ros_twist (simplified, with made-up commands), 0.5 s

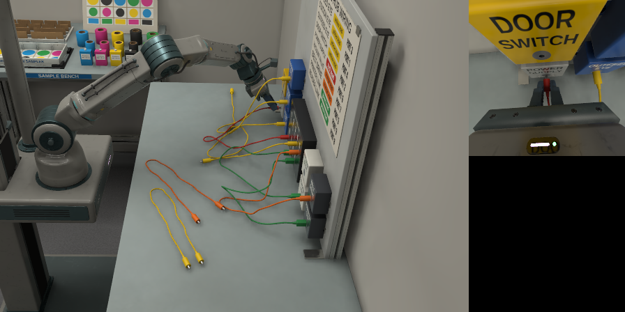R 725 288 60, 58 1 -81, 2 -100 0, 13. Base. Camera 494 -1257 968, 5 81 -59, 100 -3 4

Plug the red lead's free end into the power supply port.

twist: {linear: {x: 0.016, y: 0.000, z: -0.001}, angular: {x: 0.00, y: 0.00, z: 0.00}}
gripper: {position: 0.000}
cmd_vel: {linear: {x: 0.000, y: 0.000}, angular: {z: 0.000}}
